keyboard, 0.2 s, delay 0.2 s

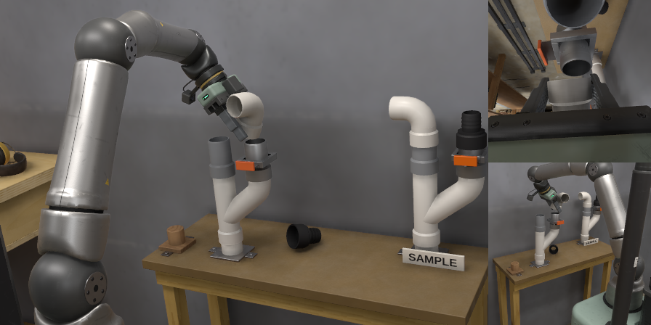R -28 357 1355, 51 82 -26, 50 -3 87, 57. Base. Camera 1431, -3 30 95, 99 11 0

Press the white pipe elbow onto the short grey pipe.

> a22 f2 w18 k4 e1 l7 x10
